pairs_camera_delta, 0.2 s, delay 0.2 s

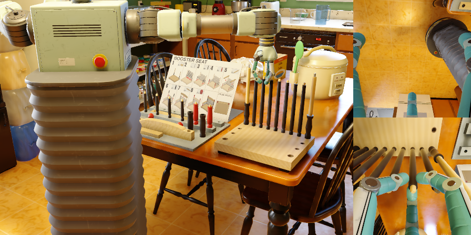R 366 -154 1605, 2 93 36, -41 -32 85, 14, tips 0 -14 145, 13 8 145, -13 7 145. L -545 -400 1737, 2 93 36, 100 -1 -2, 142, tips 0 82 147, 71 -41 147, -71 -41 147. Base. Camera 712, -2 -93 -36

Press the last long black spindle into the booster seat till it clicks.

R: position x=-22 y=-72 z=-19 rotation rx=-0.1 ry=-6.0 rz=-2.3 grip=+3 thumb thumb_x=+0 thumb_y=-2 thumb_z=+0 index index_x=+1 index_y=+1 index_z=+0 middle middle_x=-2 middle_y=+1 middle_z=+1 | L: position x=-1 y=+0 z=-1 rotation rx=+0.1 ry=+0.0 rz=-0.1 | base forward=+0 left=+0 turn_left=+0.0
